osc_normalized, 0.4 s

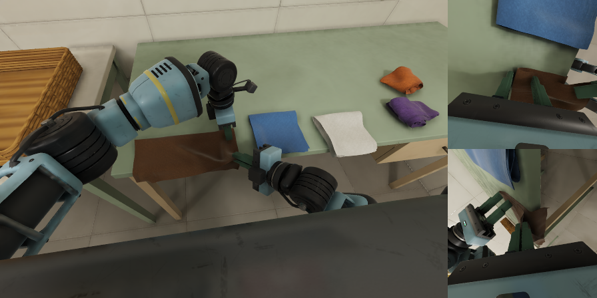R 430 -82 836, 69 58 -44, -55 3 -83, 2. L 540 -72 816, -6 -13 -99, -100 -1 6, 38. Base. Head -8 58. Camera 188 -10 1280, 52 -7 -85, -14 -99 0

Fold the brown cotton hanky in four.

[0.000, 0.000, 0.000, 0.000, 0.000, 0.000, 1.00, -0.007, -0.001, -0.016, 0.000, 0.000, 0.000, 0.40, 0.000, 0.000, 0.000, 0.000, 0.000]
